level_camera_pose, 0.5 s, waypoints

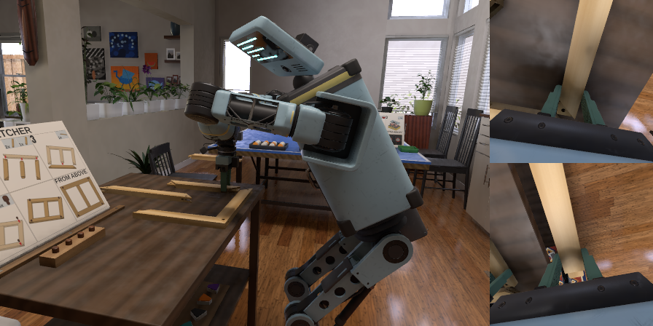R -50 297 1472, -1 100 1, 24 0 97, 37. L -61 361 1247, -1 100 1, 23 0 97, 37. Base. Camera 1201, 1 21 98, 100 -3 0
R487574618499600501524500597037 L485590562499600501523500597037 B500500500

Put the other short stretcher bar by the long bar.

R488574618499600501524500597000 L490590561499600500524500597027
